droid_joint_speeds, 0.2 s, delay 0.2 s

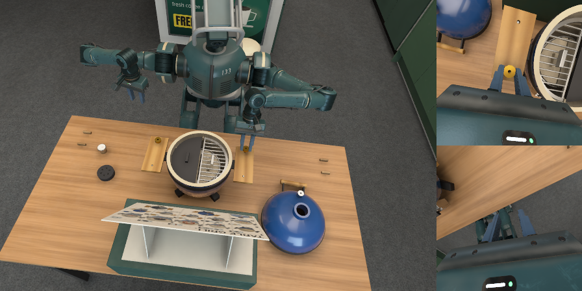R joints 129 80 -88 133 -56 113 -105, 255 -304 999, 1 0 -100, -26 -97 0, 38. L joints 110 49 -85 121 -91 93 -109, 434 170 979, 41 -1 -91, -2 -100 0, 23. Torso joints 256. Base. Camera 1043 63 1879, -56 0 -83, -9 99 5

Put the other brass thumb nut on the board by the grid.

[0.00, 0.00, 0.00, 0.00, 0.00, 0.00, 0.00, 0.66, -0.01, 0.00, -0.01, 0.01, -0.01, -0.01, 0.01, 0.99, 0.000, 0.000, 0.000, 0.00]
